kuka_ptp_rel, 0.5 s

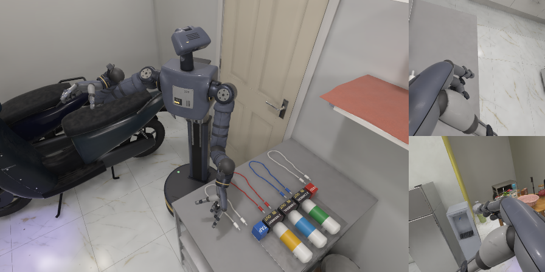R joints 55 55 -17 143 18 -108 106, 495 -315 499, 88 17 -44, 34 -87 35, 96, tips 15 -12 123, 21 106 124, 4 106 125, -13 107 122, -28 104 102. L joints 22 1 22 108 9 -88 70, 604 319 160, 56 -59 -57, -41 -80 43, 72, tips 15 12 123, 15 -106 124, 6 -44 75, -10 -40 66, -21 -39 60. Torso joints 774. Camera 1071 480 1058, -69 -26 -67, -36 93 1

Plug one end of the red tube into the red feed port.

R: PTP_REL {A1 0.07, A2 -0.03, A3 -0.01, A4 -0.04, A5 0.02, A6 -0.02, A7 -0.03}
L: PTP_REL {A1 -6.10, A2 -0.71, A3 5.36, A4 1.60, A5 -31.84, A6 -7.63, A7 17.48}
L: GRIP(71.9)
